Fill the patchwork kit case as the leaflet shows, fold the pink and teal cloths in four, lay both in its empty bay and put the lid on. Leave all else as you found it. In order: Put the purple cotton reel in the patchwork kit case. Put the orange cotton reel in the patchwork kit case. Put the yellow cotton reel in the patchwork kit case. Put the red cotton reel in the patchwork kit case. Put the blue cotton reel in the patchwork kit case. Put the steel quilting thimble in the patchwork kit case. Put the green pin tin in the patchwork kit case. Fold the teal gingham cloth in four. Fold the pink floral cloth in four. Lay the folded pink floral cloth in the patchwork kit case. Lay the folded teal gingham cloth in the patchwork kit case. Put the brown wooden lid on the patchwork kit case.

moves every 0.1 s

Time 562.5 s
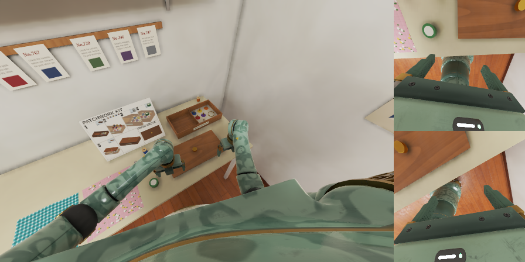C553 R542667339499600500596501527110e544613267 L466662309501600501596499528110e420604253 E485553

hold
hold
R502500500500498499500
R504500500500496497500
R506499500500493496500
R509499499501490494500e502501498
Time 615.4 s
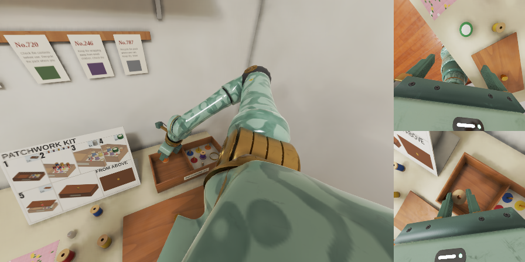C537 R458616357456588517536500593031e543531359 L428608245500600501536499593110e408578179 E431537

B513520457
B518526444
B521529435
B523532428
B524534425
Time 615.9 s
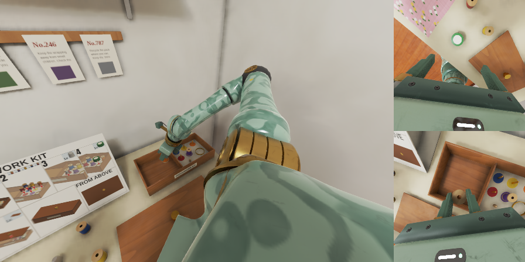C537 R458616356456588517535500593031e543531358 L428608245500600501536499593110e407577180 E431537

B524534425
B523532429
B521529435
B517525445
B513520456
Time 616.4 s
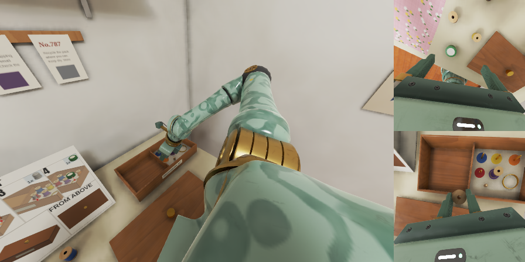C537 R458616357456588517536500593031e543531360 L428608245500600501536499593110e409577179 E431537

B509514471
B504507486
hold
hold
hold
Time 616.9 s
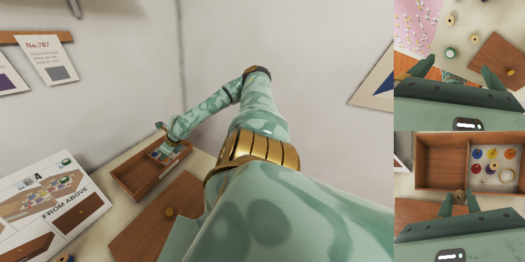C537 R458615356456588517536500593031e543531359 L428608245500600501536499593110e407578180 E431537

hold
hold
E513507
E541522
E574540
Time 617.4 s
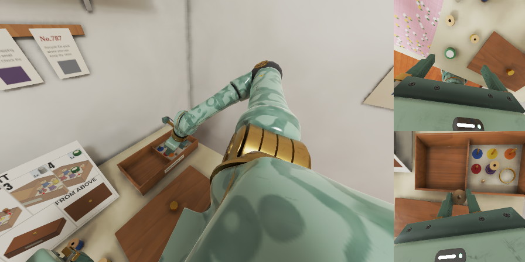C540 R469615360458588520543500590031e554530355 L430607252500600501544499590110e403577188 E436539

E599553
E607557
E593550
E562533
hold
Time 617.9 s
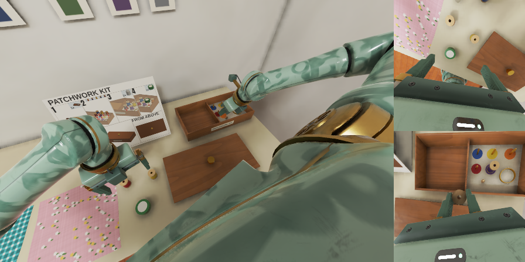C554 R530610362471588537579500562031e604525320 L447602282501600501579499561110e395572237 E463554

hold
hold
hold
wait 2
R503501505500502500500
R506502513500505500500
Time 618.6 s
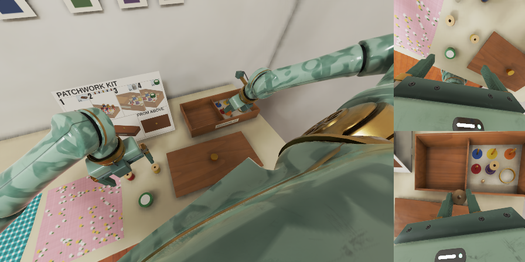C555 R534610362473588538581500559031e607525317 L448602284501600501581499559110e395571240 E464554

R512505525500509500500
R517507537500513500500
R521508546500517500500
R523509550501519499500
R524509552501520499500
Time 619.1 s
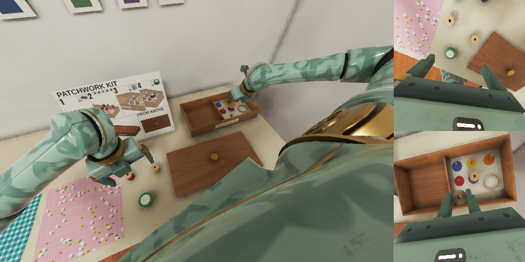C555 R542613382483589543593500537031e606537319 L448602284501600501581499559110e395571240 E464554

R524509553501520500500
R525509552501519500500
R525509551501519499500
R522508548501518499500
R518507542501516499500
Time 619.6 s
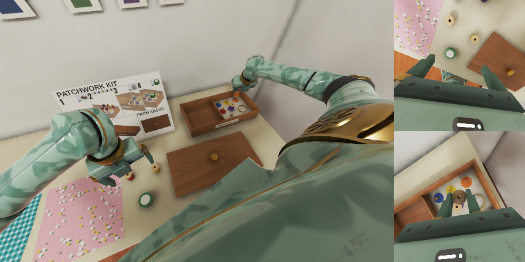C555 R555619408498589546600501504031e596559324 L448602284501600501581499559110e395571240 E464554

R514505530501512499500
R509503518502508499500
R505500509
R501499503
hold
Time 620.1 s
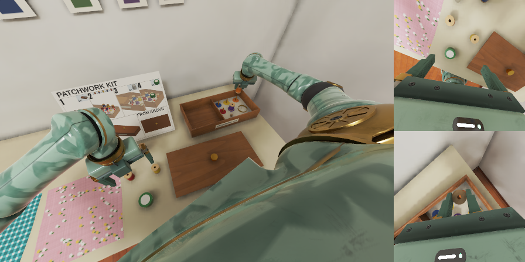C555 R559621418504588547600500492031e589565328 L448602284501600501581499559110e395571240 E464554

hold
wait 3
R501498500
hold
hold
hold
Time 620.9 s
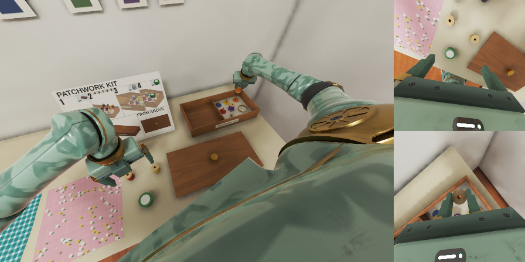C555 R559620418504588547600500492031e589565328 L448602284501600500581499559110e395571240 E464554

R500504499
R501510499
R501516499
R501519499
R500520499
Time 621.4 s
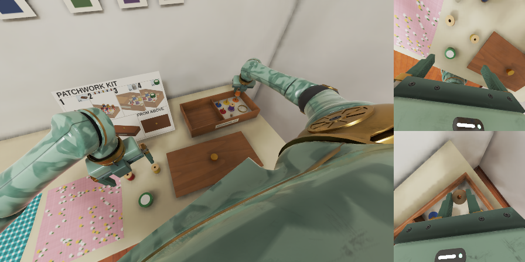C555 R559627418504588547600500492031e588567327 L448602284501600500581499559110e395571240 E464554

R500518499
R500517499
R500522498
R500521500
R500518499
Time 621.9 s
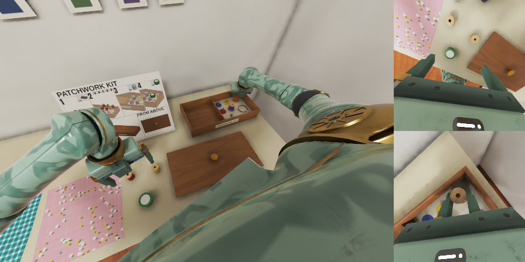C555 R559636418504588547600500491030e585571327 L448602284501600500581499559110e395571240 E464554

R500506500
hold
hold
hold
R501501499503500499500
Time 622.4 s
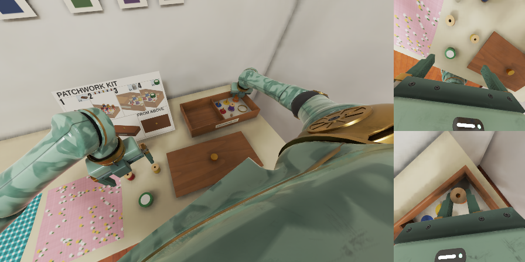C555 R559636418504588548600500491030e585572327 L448602284501600501581499559110e395572240 E464554

R501499499507500499500
R500497499509500499500
R500497499508500500500
R499501499
R500504500
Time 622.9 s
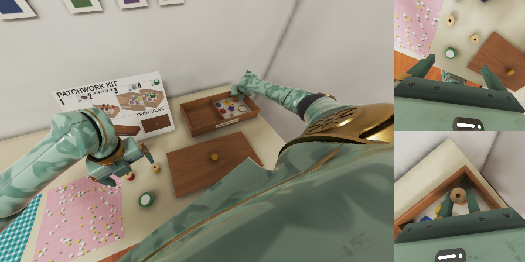C555 R559637417505582558600500491030e588572324 L448602284501600501581499559110e395571240 E464554

R500505500
R500505499
R500505499
R500504499
R500502500
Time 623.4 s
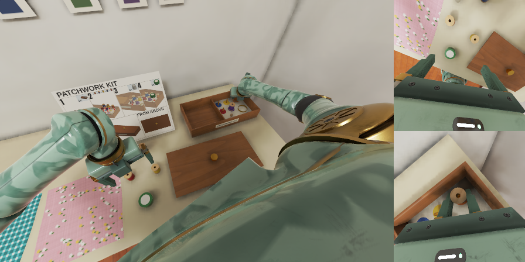C555 R559639417505582558600500491030e587573324 L448602284501600500581499559110e395571240 E464554

hold
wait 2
R500500499500500500510 L495501500
R500499499500500500508 L488502500e493498492
R500494499 L477504500e486495486
R500486499 L466506500e482494480
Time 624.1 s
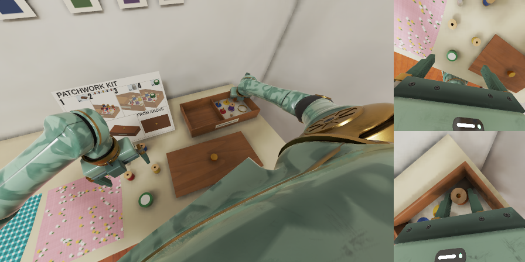C555 R559639417505582558600500491038e588573324 L443603284500600500581499559110e392571237 E464554

R499476499 L457508500e483500474
R497467497500499500500 L452508501e487506471
R490470489499496499500 L450509500e491510472
R482478480498493498500 L449510501e494510475
R472489471497490498500 L454509501e496508480
